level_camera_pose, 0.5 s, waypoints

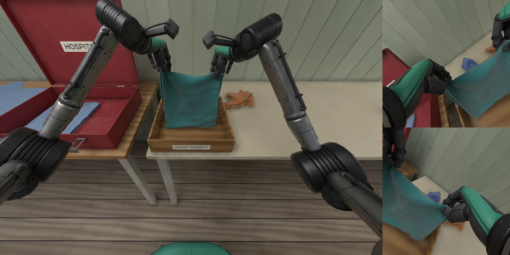R 94 192 488, -11 94 32, -13 -33 93, 0, tips 18 44 122, 24 59 127, 4 57 125, -12 50 122, -28 52 109. L -95 173 489, 12 94 31, -13 33 -94, 0, tips 17 -49 121, 24 -59 126, 3 -58 126, -13 -50 122, -28 -52 109. Base. Head 0 35. Camera 474, 0 69 72, 100 0 0
R524548372489594532487467593000t500500500i500500500m500500500r500500500l500500500 L476543372512594531487533406000t500500500i500500500m500500500r500500500l500500500 B500500500 E500500

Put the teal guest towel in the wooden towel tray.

R524568355491598517486482597000t502531483i495475489m501488495r500501500 L476564356510598517486518403000t503474485i495523489m501512494
